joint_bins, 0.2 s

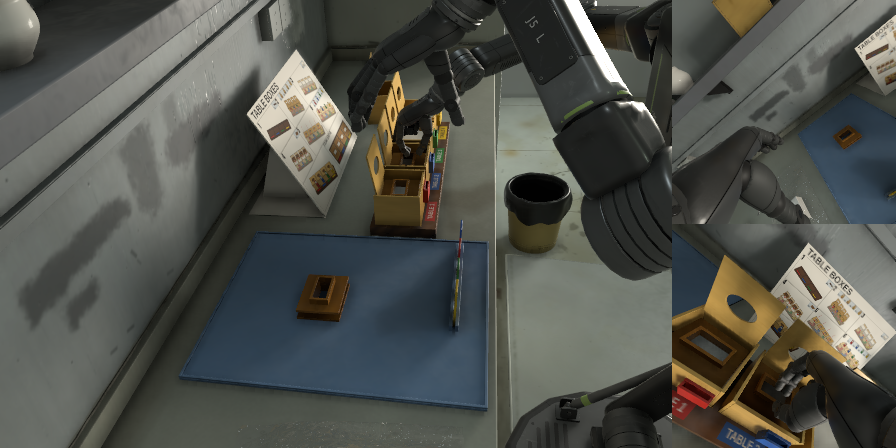R joints 65 64 -76 105 48 -55 50, 512 -314 109, 4 0 -100, 100 2 4, 12, tips 14 33 124, 23 61 125, 7 60 125, -10 40 66, -22 39 59. L joints 109 58 -62 104 84 -104 43, 433 290 473, 0 0 -100, -100 0 0, 96, tips 15 12 123, 21 -106 124, 4 -106 125, -13 -107 122, -28 -104 102. Torso joints 355. Base. Camera 332 990 793, 24 -80 -56, -97 -23 -9

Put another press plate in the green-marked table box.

133 127 131 132 132 119 127 33 128 128 128 128 128 128 128 128 128 128 128 128 128 128 128 128 128 128 128 128 128 128 255 128 128 128 128 128 128 128 128 128 128 128 128 128 128 128 128 128 128 128
